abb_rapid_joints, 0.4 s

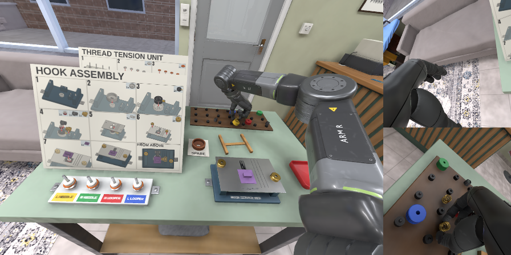R joints 123 51 -127 68 -98 102 -53, 525 -533 23, 0 0 -100, -46 -89 0, 8, tips 15 31 125, 15 63 125, 7 44 74, -10 40 66, -22 40 59. L joints 132 68 -67 100 92 -109 32, 419 369 312, 0 0 -100, -100 0 0, 96, tips 15 12 123, 21 -106 124, 4 -106 125, -13 -107 122, -28 -104 102. Torso joints 184. Base. Head -29 32. Camera 153 -43 415, 65 -41 -64, -48 -88 8
T_ROB_R: MoveAbsJ [122.7,50.9,-127.5,67.9,-98.2,101.6,-52.7], vmax, fine, tool0;
T_ROB_R: g_MoveTo 7.5;
T_ROB_R: Set_thumb [15.3,30.5,124.8];
T_ROB_R: Set_index [15.5,62.5,125.1];
T_ROB_R: Set_middle [6.5,43.5,74.4];
T_ROB_R: Set_ring [-9.7,40.1,66.2];
T_ROB_R: Set_little [-21.6,39.5,59.5];
T_ROB_L: MoveAbsJ [131.9,67.8,-67.1,100.1,91.7,-109.0,32.3], vmax, fine, tool0;
T_ROB_L: g_MoveTo 96.0;
T_ROB_L: Set_thumb [15.1,12.0,123.1];
T_ROB_L: Set_index [21.1,-105.7,124.2];
T_ROB_L: Set_middle [4.0,-106.2,125.3];
T_ROB_L: Set_ring [-12.5,-106.9,121.5];
T_ROB_L: Set_little [-28.1,-104.4,102.2];
Set_torso [184.0];
Set_base [0.0,0.0,0.0];
Set_head [-28.9,32.1];

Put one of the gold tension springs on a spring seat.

T_ROB_R: g_MoveTo 2.0;
T_ROB_R: Set_thumb [15.3,35.1,123.6];
T_ROB_R: Set_index [15.5,60.1,124.2];
T_ROB_R: Set_middle [6.5,43.5,71.9];
T_ROB_R: Set_ring [-9.7,40.1,63.7];
T_ROB_R: Set_little [-20.6,39.5,57.5];
